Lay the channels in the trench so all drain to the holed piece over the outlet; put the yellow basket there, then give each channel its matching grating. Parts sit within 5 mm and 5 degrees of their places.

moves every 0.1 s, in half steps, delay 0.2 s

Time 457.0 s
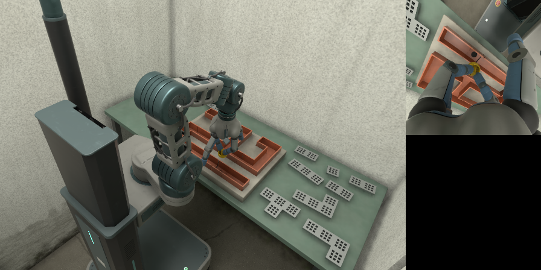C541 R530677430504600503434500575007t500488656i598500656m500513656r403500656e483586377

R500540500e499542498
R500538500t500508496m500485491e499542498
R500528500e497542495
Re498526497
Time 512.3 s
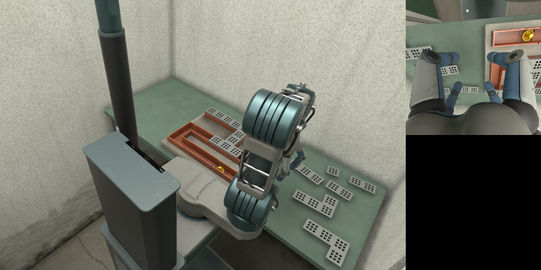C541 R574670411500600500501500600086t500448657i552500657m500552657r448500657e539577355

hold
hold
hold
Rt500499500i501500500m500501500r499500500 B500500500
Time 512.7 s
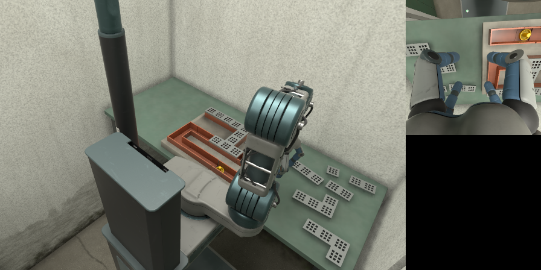C541 R574670412500600500499500600086t500448657i552500657m500552657r448500657e539577355

R504500495
R517500482500498500500
R532504465t500499500i501500500
R553518442500496500500
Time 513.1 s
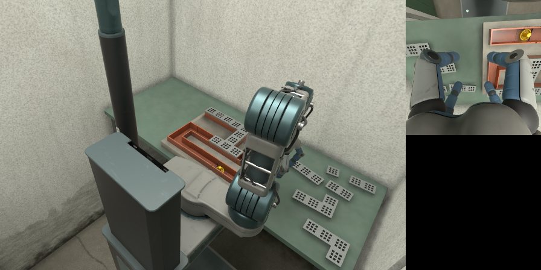C541 R575670411500600500499500600087t500447657i552500657m500553657r447500657e539577355

R570536421500496500500
R580558410500496500500
R583572408499496498500
R585578407
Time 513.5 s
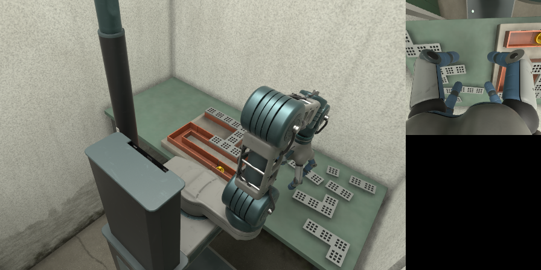C541 R587675398499600500496499600087t500447657i553500657m500553657r447500657e540577356

R585580407499496498500
R576580415
R565574427499498496500
R543554453499498496500
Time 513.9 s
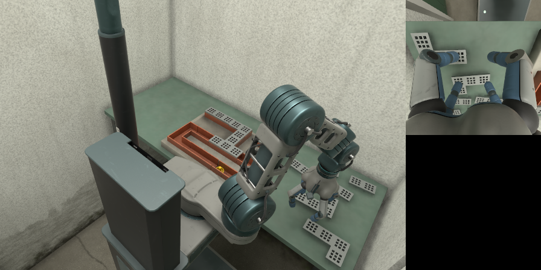C541 R604692378498600500493500600088t500447657i553500657m500553657r447500657e556581359

R522532476e529520493
R510514493499498498500
hold
R500502500
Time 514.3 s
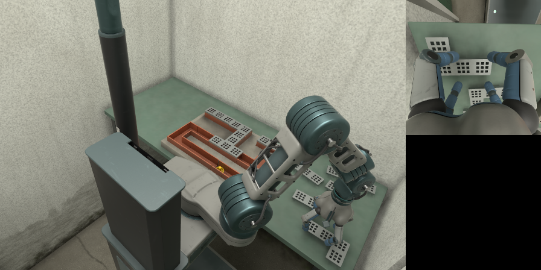C541 R612702370499600500492500600088t500447657i553500657m500553657r447500657e564585357

hold
hold
hold
R499502503
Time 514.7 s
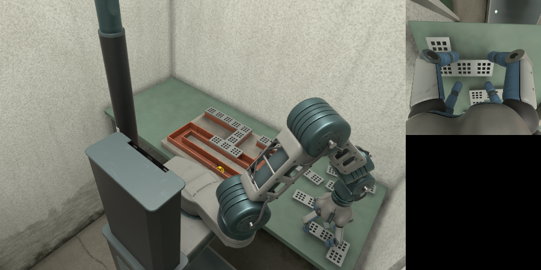C541 R612702369500600500491500600088t500447657i553500657m500553657r447500657e564585358

R499506503
R499514503
R500522500
R500524500
R500522500
